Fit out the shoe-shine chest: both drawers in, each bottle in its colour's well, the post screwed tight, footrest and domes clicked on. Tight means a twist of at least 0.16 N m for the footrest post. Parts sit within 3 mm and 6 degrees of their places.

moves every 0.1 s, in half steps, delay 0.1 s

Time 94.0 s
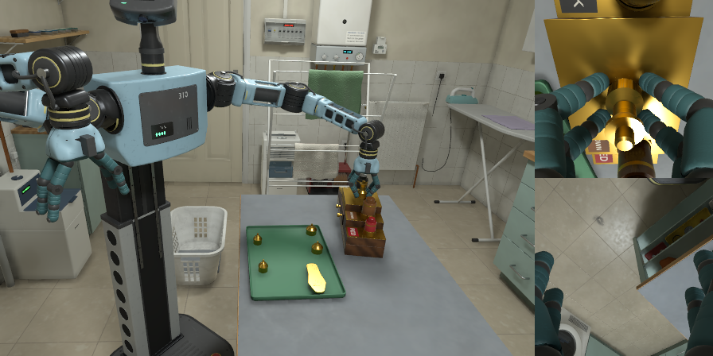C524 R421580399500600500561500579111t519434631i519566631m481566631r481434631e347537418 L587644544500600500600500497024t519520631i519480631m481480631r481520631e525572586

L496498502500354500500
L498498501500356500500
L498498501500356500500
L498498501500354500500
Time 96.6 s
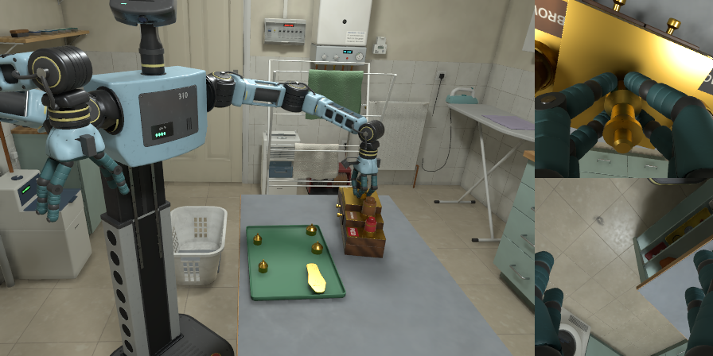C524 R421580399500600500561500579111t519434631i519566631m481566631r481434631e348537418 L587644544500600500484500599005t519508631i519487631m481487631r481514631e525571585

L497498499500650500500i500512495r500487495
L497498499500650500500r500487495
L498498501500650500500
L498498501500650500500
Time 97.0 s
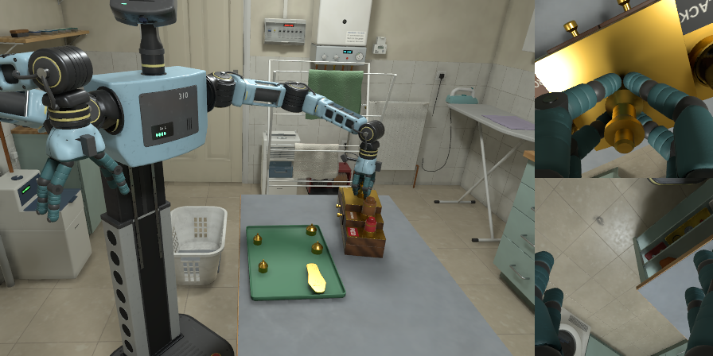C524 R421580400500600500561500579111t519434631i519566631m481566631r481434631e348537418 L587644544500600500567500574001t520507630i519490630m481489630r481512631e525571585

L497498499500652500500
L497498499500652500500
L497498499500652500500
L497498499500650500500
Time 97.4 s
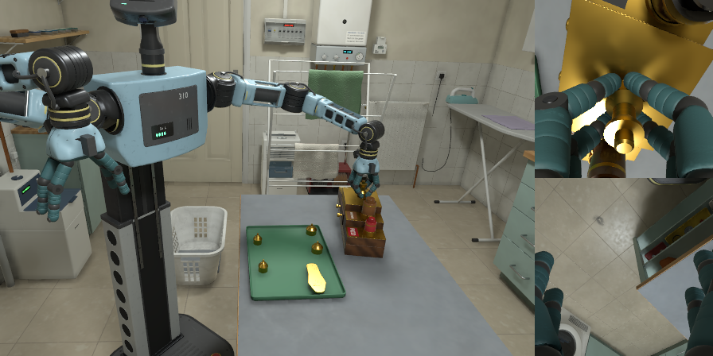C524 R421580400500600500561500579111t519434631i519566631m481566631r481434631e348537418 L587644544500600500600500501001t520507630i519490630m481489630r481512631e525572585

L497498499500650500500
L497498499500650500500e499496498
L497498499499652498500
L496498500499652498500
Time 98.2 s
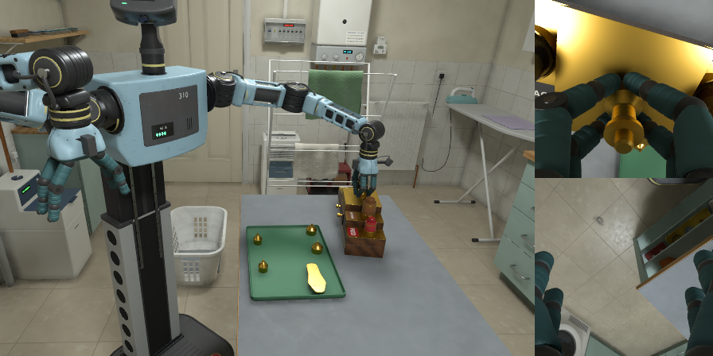C524 R421580399500600500561500579111t519434631i519566631m481566631r481434631e347537418 L588644544500600500494500400001t520507630i519490630m481489630r481511631e525572585

L496498500500650500500
L496498500500652500500e501494497
L496498500499652498500
L496498502499652498500
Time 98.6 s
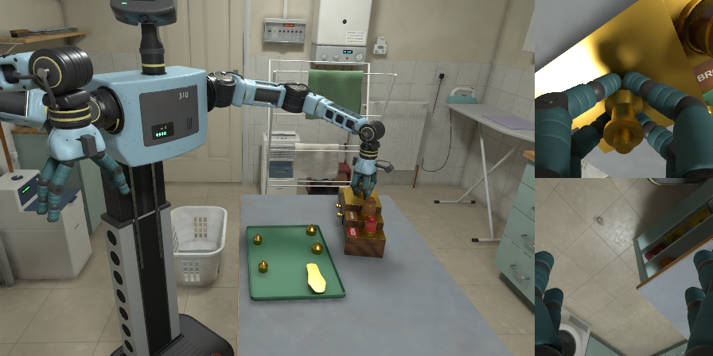C524 R421580399500600500561500579111t519434631i519566631m481566631r481434631e347537418 L587644544500600500423500436001t520507630i519490630m481489631r481511631e525571585

L496498502500650500500
L496498502500646500500
L498498501500626500500
L498498501500602500500
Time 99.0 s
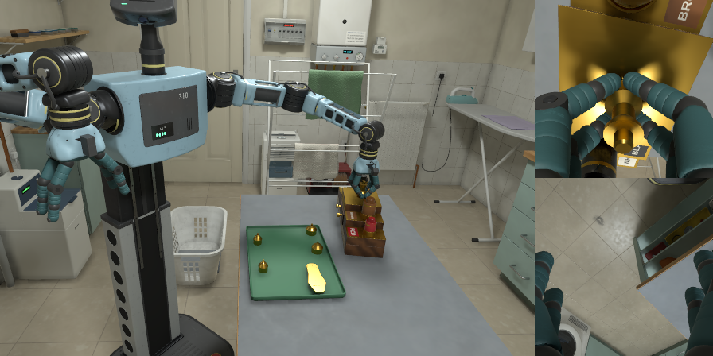C524 R421580399500600500561500579111t519434631i519566631m481566631r481434631e347537418 L587644544500600500401500512001t520507630i519490630m481489631r481511631e525571585

L498498501500566500500
hold
hold
hold
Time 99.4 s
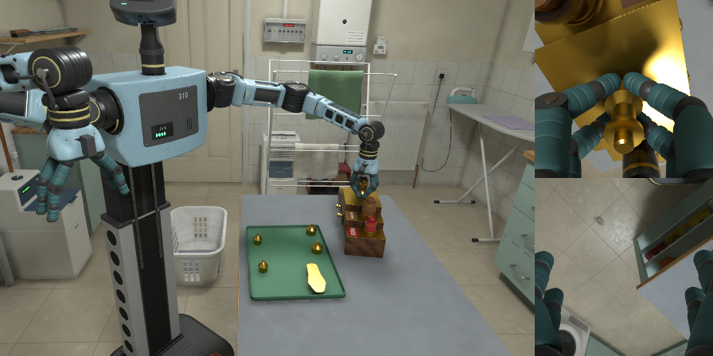C524 R421580399500600500561500579111t519434631i519566631m481566631r481434631e348537418 L587644544500600500411500546001t520507630i519490630m481489630r481511631e525571585

hold
hold
L498496501500496500500i500510496r500488495
L498496501500490500500t499498499i500505498m500508497r500493497
L498496501500478500500t499506500i500497500m500499499r500501499
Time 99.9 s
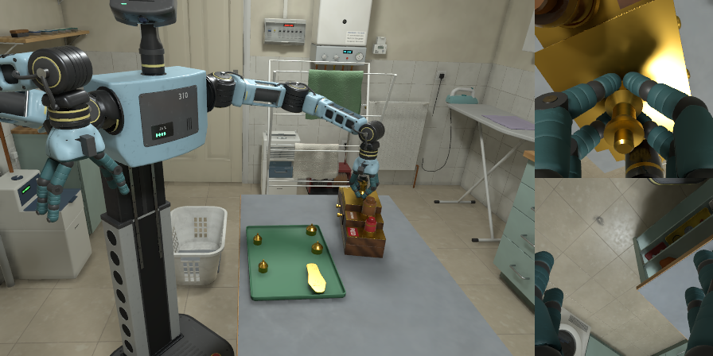C524 R421580399500600500561500579111t519434631i519566631m481566631r481434631e348537418 L587644544500600500411500546001t520507630i519490630m481489631r481511631e525571585

L496496502500460500500t499511501i500491501m500492500r500507500
L496498502499426498500t499511500i500490501m500492500r500508500
L496498502499394498500t499509501i500491501m500492501r500508501
L498500501500372500500t500503500i500496500m500497500r500504500
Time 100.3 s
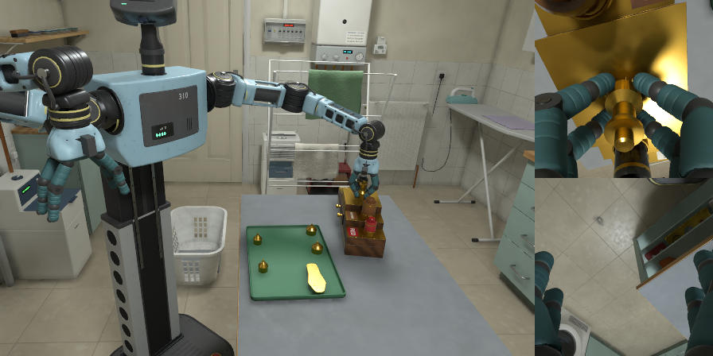C524 R421580399500600500561500579111t519434631i519566631m481566631r481434631e348537418 L587644544500600500402500521020t519518631i519482631m481482631r481518631e525571586

L498500501500360500500i500499500m500499500r500501500
L498500501500356500500t500499500i500501500e499498498
L498498501500354500500r500499500
L498498501500354500500
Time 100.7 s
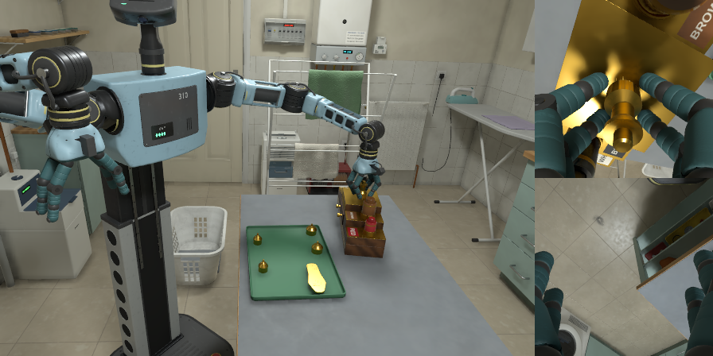C524 R421580399500600500561500579111t519434631i519566631m481566631r481434631e348537418 L587644544500600500414500449024t519520631i519480631m481480631r481520631e525571585

L496498502500354500500
L496498502500354500500
L498498501499356498500
L498498501499356498500
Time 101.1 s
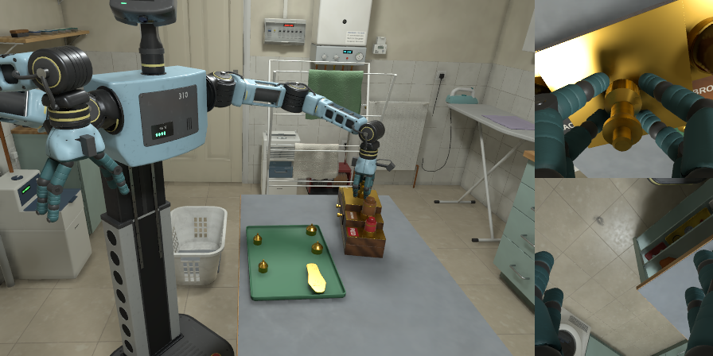C524 R421580399500600500561500579111t519434631i519566631m481566631r481434631e348537418 L587644544500600500476500403023t518520631i519480631m481480631r481519631e525572585

L498498501500354500500e501494497
L498498501500354500500
L498498501500354500500
L498500501500354500500
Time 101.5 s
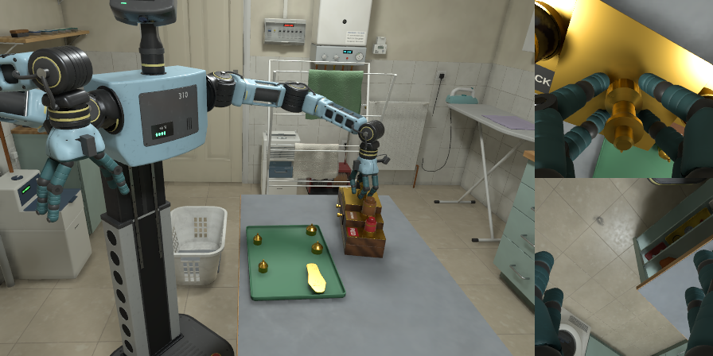C524 R421580399500600500561500579111t519434631i519566631m481566631r481434631e347537418 L587644544500600500552500415023t518520631i519480631m481480631r481519631e525571585

L498500501500354500500
L498500501500354500500
L498498501500354500500
L498498501500354500500
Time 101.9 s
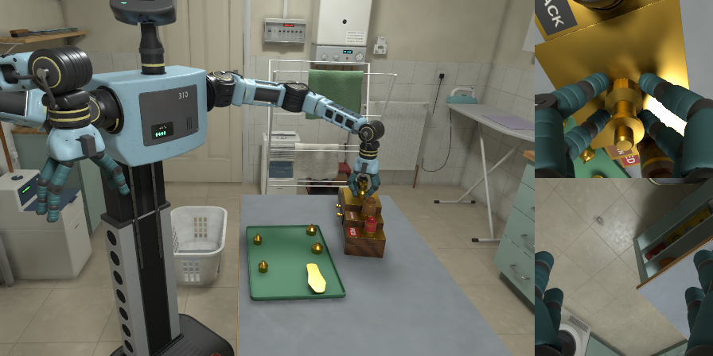C524 R421580399500600500561500579111t519434631i519566631m481566631r481434631e347537418 L587644544500600500597500478023t518520631i519480631m481480631r481519631e525571585

L498498501500356500500
L498498501500356500500
L498498501500360500500
L498500501500382500500
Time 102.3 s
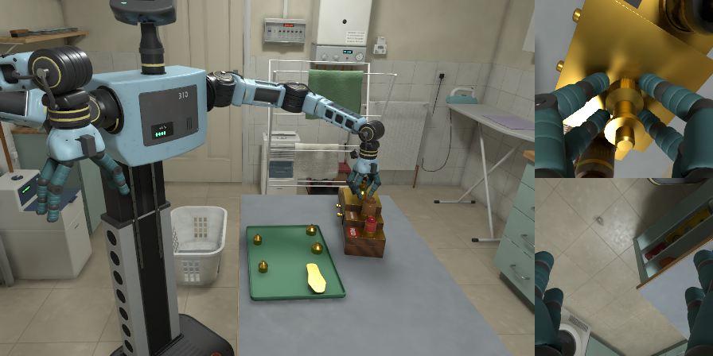C524 R421580399500600500561500579111t519434631i519566631m481566631r481434631e347537418 L587644544500600500585500553023t518520631i519480631m481480631r481519631e525572585

L496500502500410500500
L496500502500444500500
hold
L498498501
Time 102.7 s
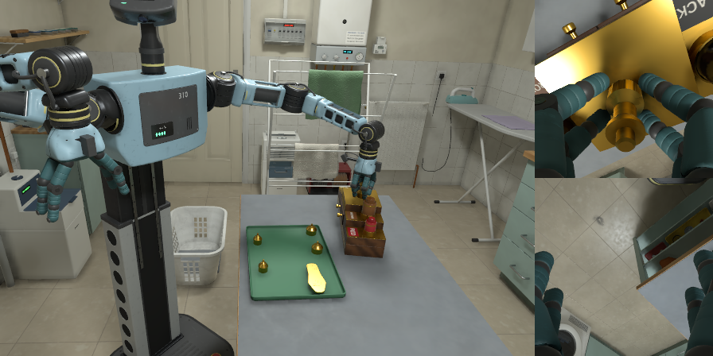C524 R421580399500600500561500579111t519434631i519566631m481566631r481434631e347537418 L587644544500600500552500585023t518520631i519480631m481480631r481519631e525572585

hold
hold
hold
L498498501500502500500t500495500i500505500m500504500r500496500e503492497
L498498501500506500500
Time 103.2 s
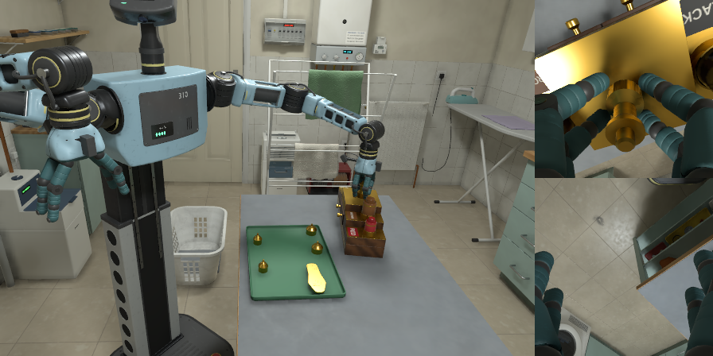C524 R421580399500600500561500579111t519434631i519566631m481566631r481434631e347537418 L587644544500600500548500588023t518519631i519481631m481480631r481519631e525572585

L499498503500514500500t500495500i500505500m500504500r500496500
L496498502500524500500t500495500i500505500m500504500r500496500
L498498501500544500500t500497500i500505500m500504500r500496500
L498500501500568500500t500501500i500505500m500504500r500496500
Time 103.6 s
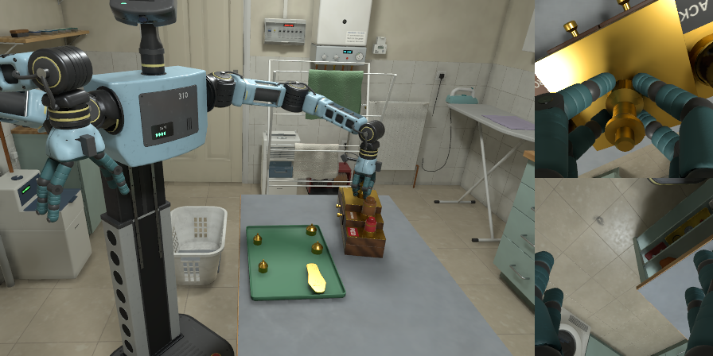C524 R421580399500600500561500579111t519434631i519566631m481566631r481434631e348537418 L587644544500600500555500583011t518513631i519487631m481485631r481515631e525571585

L498500501500598500500i500500499m500502500r500501500
L498500501500622500500t500495498i500504498m500503499r500495498
L498498501500638500500t500491497i500509496m500507497r500491496
L498498501500646500500t500490497i500514495m500511495r500487495
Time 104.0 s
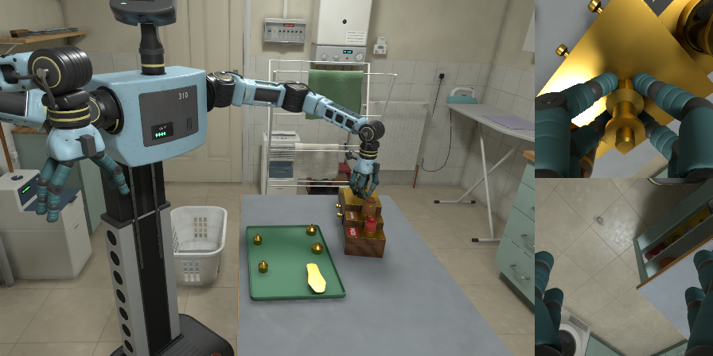C524 R421580399500600500561500579111t519434631i519566631m481566631r481434631e348537418 L587644544500600500590500544009t519513631i519488631m481488631r481513631e525571585

L498498501500650500500t500491497i500513495
L497498499499650498500
L497498499500650500500i500513495m500510496r500489496
L498498501500650500500t499493497
